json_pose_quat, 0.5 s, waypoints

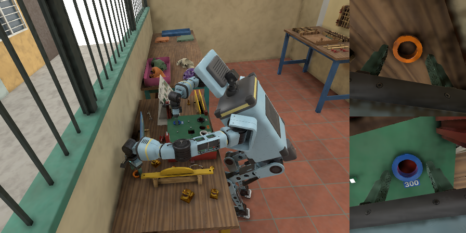R 535 9 106, 0 0 -100, 34 -94 0, 66. L 649 485 42, 0 0 -100, 91 -42 0, 71. Base. Camera 63 1210 1065, 30 -75 -58, -94 -32 -8
{"right": {"position": [0.535, 0.009, 0.106], "rotation": [0.000, -0.985, -0.173, -0.001], "gripper": 0.066}, "left": {"position": [0.649, 0.485, 0.042], "rotation": [0.001, 0.844, 0.537, 0.002], "gripper": 0.071}, "base": [0.000, 0.000, 0.000]}

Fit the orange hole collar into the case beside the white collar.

{"right": {"position": [0.534, 0.009, 0.112], "rotation": [0.001, -0.985, -0.174, -0.001]}, "left": {"position": [0.649, 0.485, 0.022]}}
